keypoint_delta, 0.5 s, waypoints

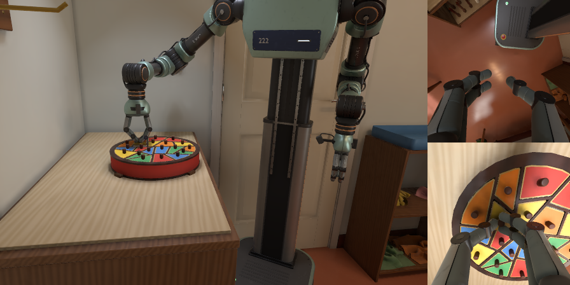R -267 294 994, 0 100 0, 94 -1 34, 0, tips 0 -9 144, 12 8 146, -12 6 145. L 429 364 874, 0 100 0, 39 0 92, 25, tips 0 21 145, 12 -20 147, -12 -20 147. Base. Camera 382, 1 29 96, 100 -3 0

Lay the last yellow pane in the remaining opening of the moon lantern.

R500506500500500500500500500t500503498i500496498m500499500 L500500500499500496502500504t500500500i500500500m500500500 B500500500
